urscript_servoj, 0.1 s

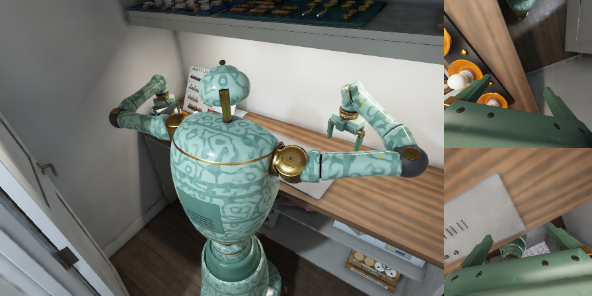R joints 127 74 -97 124 -118 130 -153, 370 -335 1087, -2 0 -100, -39 -92 1, 110. L joints 101 105 -84 108 134 -120 -85, 312 561 1007, 1 -1 -100, -77 64 -1, 110. Torso joints 294. Base. Camera -541 -443 1772, 62 48 -63, 54 -83 -10
servoj([2.2240, 1.2981, -1.6891, 2.1607, -2.0644, 2.2709, -2.6683]) # right
rq_move(0) # right
servoj([1.7642, 1.8313, -1.4634, 1.8886, 2.3340, -2.1002, -1.4832]) # left
rq_move(0) # left
set_torso([0.294])
set_base([0.000, 0.000, 0.0000])

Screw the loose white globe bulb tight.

servoj([1.7592, 1.8352, -1.4600, 1.8923, 2.3416, -2.1033, -1.4749]) # left
set_base([0.000, 0.000, 0.0002])
